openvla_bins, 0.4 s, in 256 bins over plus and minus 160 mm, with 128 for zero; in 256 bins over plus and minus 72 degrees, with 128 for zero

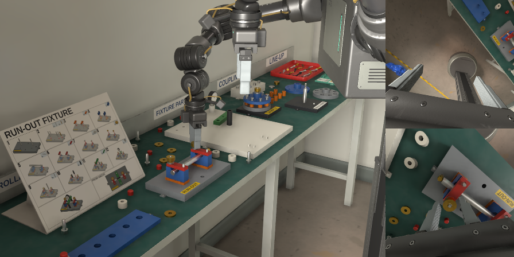R 8 45 1796, 0 93 37, 27 35 -89, 40. L 111 -106 1194, 0 93 37, 2 -37 93, 110. Base. Camera 781, 0 -93 -37

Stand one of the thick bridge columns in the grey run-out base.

128 108 125 128 128 128 93 128 128 128 128 128 128 255 128 128 128
